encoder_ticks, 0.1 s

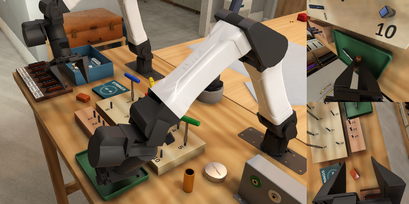R joints -3 15 102 62 60 92, 402 -194 103, 3 50 -87, 100 -8 -1, 72. L joints 11 30 98 32 55 11, 446 116 21, 17 -62 -77, 17 79 -60, 14. Camera 696 558 541, -52 -65 -55, -79 62 1
2015,2215,3212,2758,2731,3093,72,2176,2388,3161,2409,2674,2176,14

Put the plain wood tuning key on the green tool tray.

2015,2215,3212,2758,2731,3093,72,2176,2388,3161,2409,2674,2176,4
